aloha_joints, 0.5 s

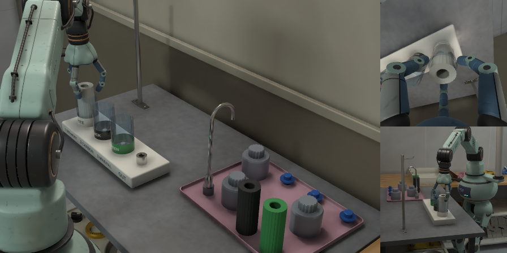R joints -31 53 57 -4 67 18, 563 337 976, 0 -2 -100, 97 24 0, 64, tips 0 -41 146, 34 20 147, -34 20 147. Torso joints 313. Base. Camera -549 -625 1647, 77 41 -49, 48 -88 0
[-0.543, 0.926, 0.989, -0.066, 1.162, 0.322, 0.45, 0.000, -0.041, 0.146, 0.034, 0.020, 0.147, -0.034, 0.020, 0.147, 0.313, 0.000, 0.000, 0.000]

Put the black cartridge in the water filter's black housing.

[-0.543, 0.925, 0.989, -0.066, 1.162, 0.322, 0.48, 0.000, -0.042, 0.146, 0.036, 0.021, 0.146, -0.036, 0.021, 0.147, 0.313, 0.000, 0.000, 0.000]
